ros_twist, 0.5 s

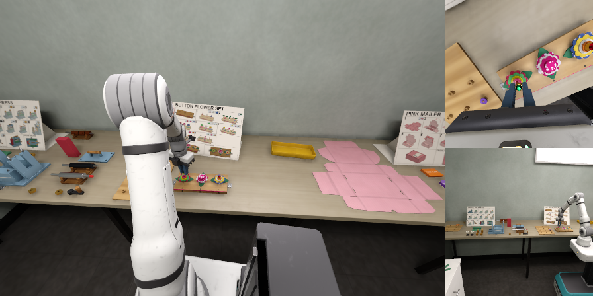R 192 -466 81, 0 1 -100, -94 33 1, 14. Base. Head -82 39. Camera -64 65 684, 10 -77 -63, -99 -13 0

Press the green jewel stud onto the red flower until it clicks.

twist: {linear: {x: 0.009, y: 0.003, z: -0.011}, angular: {x: 0.00, y: 0.01, z: -0.01}}
gripper: {position: 0.000}
cmd_vel: {linear: {x: 0.000, y: 0.000}, angular: {z: 0.000}}
head: {pan: 0.00, tilt: 0.00}
